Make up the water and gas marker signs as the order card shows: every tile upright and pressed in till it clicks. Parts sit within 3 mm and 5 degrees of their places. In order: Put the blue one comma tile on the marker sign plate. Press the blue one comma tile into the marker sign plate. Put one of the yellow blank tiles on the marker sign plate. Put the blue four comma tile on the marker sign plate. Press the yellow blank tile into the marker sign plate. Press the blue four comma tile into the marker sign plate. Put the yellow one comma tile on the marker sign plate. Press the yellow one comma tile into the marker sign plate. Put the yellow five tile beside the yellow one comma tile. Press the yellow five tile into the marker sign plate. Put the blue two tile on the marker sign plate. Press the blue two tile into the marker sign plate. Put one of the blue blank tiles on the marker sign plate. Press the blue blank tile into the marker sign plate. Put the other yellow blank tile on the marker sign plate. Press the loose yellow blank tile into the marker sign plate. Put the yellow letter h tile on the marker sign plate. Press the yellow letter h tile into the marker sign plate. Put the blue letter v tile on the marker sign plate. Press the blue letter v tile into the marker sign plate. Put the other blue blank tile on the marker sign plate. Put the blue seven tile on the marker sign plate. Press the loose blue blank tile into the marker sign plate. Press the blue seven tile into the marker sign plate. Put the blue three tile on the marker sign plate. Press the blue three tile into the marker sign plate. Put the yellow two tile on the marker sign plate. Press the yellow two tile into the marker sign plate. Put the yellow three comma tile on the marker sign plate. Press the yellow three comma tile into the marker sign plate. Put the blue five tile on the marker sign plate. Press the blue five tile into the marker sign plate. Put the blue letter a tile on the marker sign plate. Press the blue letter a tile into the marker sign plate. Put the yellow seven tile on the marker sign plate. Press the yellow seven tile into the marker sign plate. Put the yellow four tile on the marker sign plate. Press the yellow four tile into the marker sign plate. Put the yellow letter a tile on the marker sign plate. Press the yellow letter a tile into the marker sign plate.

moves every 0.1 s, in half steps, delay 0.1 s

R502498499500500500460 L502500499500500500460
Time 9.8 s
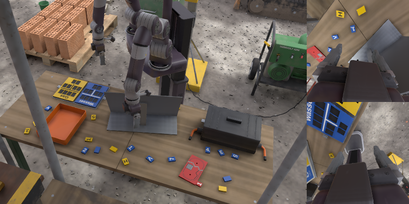C543 R432771634500600500460500592094e453648646 L489768501500600499459501591094e506653538

R502490499500498500460 L503494497500496500460
R500476498500494500460 L503486495500490500464
R497456497500484500489 L504488484500478500500
R492438492500472500500 L505500472500462500500
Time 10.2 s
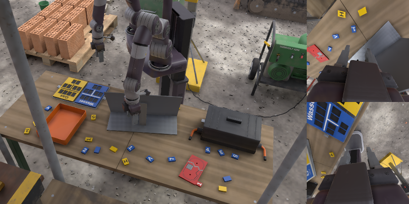C543 R431768634500600500457500590050e454647647 L489766500500600499455501589049e506652538

R483420486500458500500 L504520460500442500500
R473404477502446500500 L503542453500424500500
R467394474502438500500 L500560457500412500500
R467394474502434500500 L498572467500406500500
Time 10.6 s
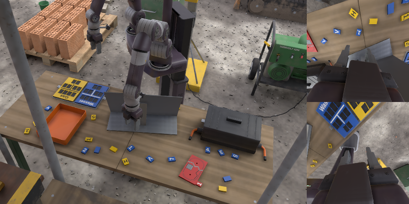C543 R427750631499600500430500571050e463640653 L489772492501600500420501559049e505657532

R471404476502440499500 L498578483500404500500
R476418480502448499500 L499580496498406501500
R481442483500460500500 L497578503498406501500
R486466488500472500500 L499574506500406500500
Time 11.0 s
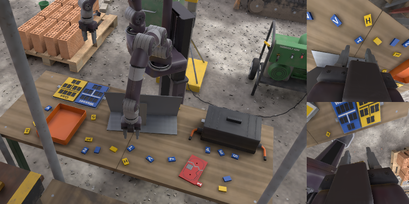C543 R420731626500600500407500537050e469636657 L488788489500600500400500494049e503670523

R492488492500484500500 L498564508500414500500
R497500495 L499554506498426500500
L501540504498444501500
R504502499 L503528505498462501500
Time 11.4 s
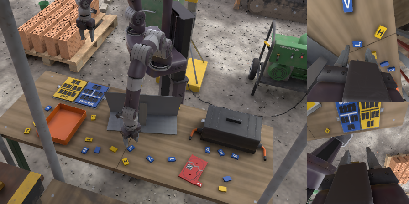C543 R418729625500600500404500528050e469636657 L487801490500600500420501439049e500680519

R504500499 L503518503500478500500
L502512500
L500506498500498500500
hold
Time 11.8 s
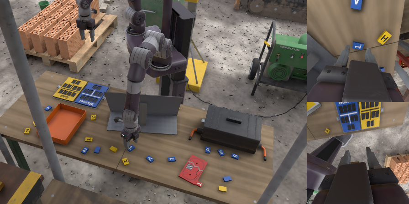C543 R419729625500600500404500528050e469636657 L487805491500600500430500429049e499684518

L502500499
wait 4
R505498497 L504500499
R507498498 L506500499
hold
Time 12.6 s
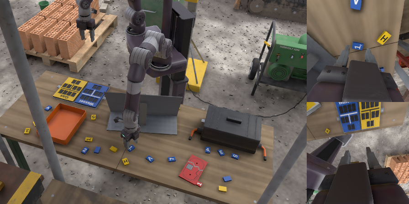C543 R419729625500600500404500528050e469636657 L487805490500600500430500429049e499684518

hold
hold
L500516500
L498532501
L500536502
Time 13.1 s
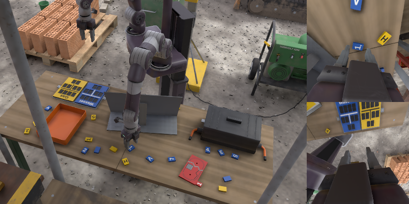C543 R419729625500600500404500528050e469636657 L488806490500600500430500429049e499685517

L502528500
L502518499
L502510499
hold
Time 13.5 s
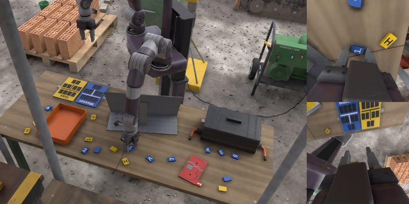C543 R419729625500600500404500528050e469636657 L487812491500600500430500429049e498690516

L502502500500502502477
hold
L502500499500500500500
hold
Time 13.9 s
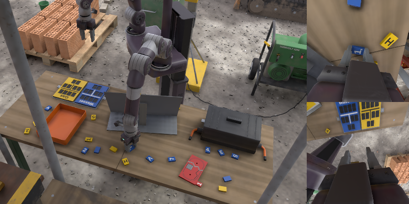C543 R419729625500600500404500528050e469635657 L487813491500600500429500429037e499691516

L502498499
L502488500
L500478500
L488470499500504500500
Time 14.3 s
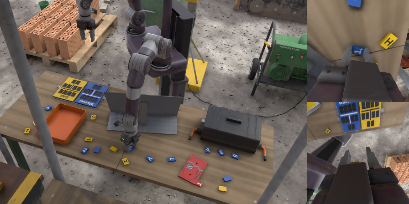C543 R419729625500600500404500528050e469636657 L487812491500600500430500429037e498690516

L471468499500510500500
L447470499500522500500
L423472502502534500500
L401474509501548502500
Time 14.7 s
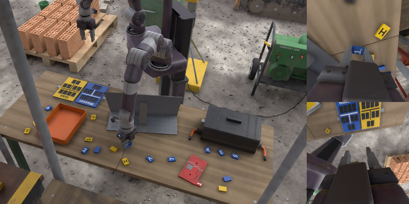C543 R419729625500600500404500528050e469636657 L480806491500600499424500435037e495685519

L387474518501558502500
L383476532500566502500
L386478545500568502500
L396480563501568502500
